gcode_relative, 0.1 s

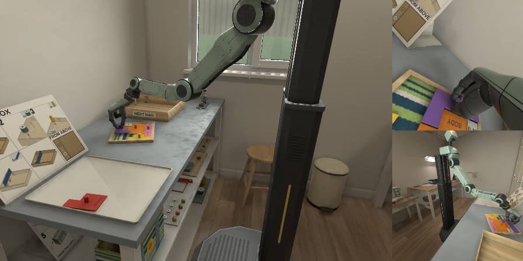R 779 -165 42, 0 -3 -100, 96 26 -1, 3, tips 20 43 149, 31 65 150, 8 66 150, -13 52 67. Base. Camera -6 951 551, 26 -89 -38, -96 -29 2

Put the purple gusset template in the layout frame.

G91 G1 X0.8 Y0.4 Z-2.4 A0.0 B0.0 C0.0 S0.0
